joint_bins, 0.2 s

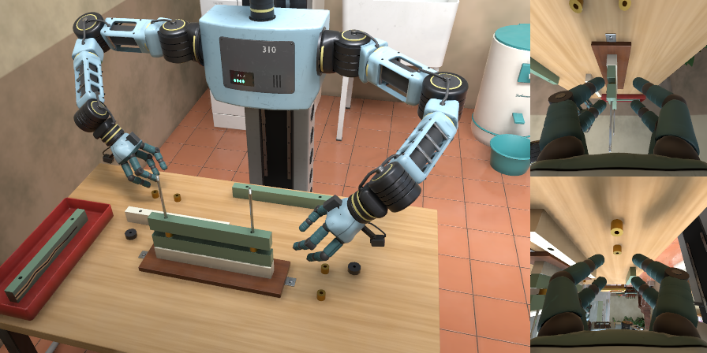R joints 81 101 -106 128 -60 55 8, 306 -247 76, 1 67 -75, -100 0 -1, 36, tips 18 -26 131, 19 26 131, -19 26 131, -19 -26 131. L joints 85 56 -91 77 -50 73 12, 541 221 155, 0 -67 -74, 100 0 0, 36, tips 19 26 131, 19 -26 131, -19 -26 131, -19 26 132. Torso joints 631. Base. Camera 1229 346 839, -77 -23 -60, -26 96 -4

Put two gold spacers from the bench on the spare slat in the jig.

128 128 128 128 128 128 128 82 128 128 128 128 128 128 128 128 128 128 128 128 111 120 128 107 131 125 106 82 128 128 128 128 128 128 128 128 128 128 128 128 128 128 128 128
